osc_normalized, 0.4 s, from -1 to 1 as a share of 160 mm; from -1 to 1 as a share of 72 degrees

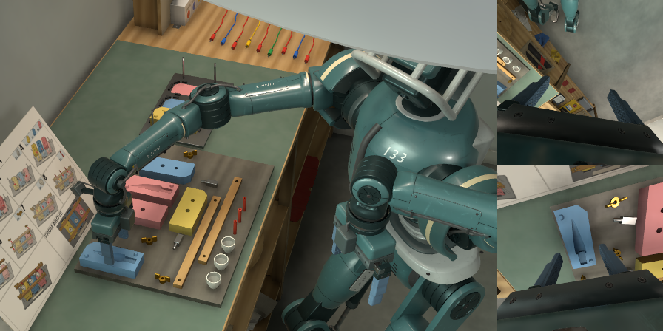R 619 -195 74, -1 0 -100, -65 -76 0, 70. L 323 263 345, 0 0 -100, 0 100 0, 110. Base. Camera 879 947 1336, -34 -67 -66, -91 42 4

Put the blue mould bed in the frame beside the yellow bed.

[0.005, 0.002, -0.022, 0.000, 0.000, 0.000, -0.27, 0.000, 0.000, 0.000, 0.000, 0.000, 0.000, -1.00, 0.000, 0.000, 0.000]
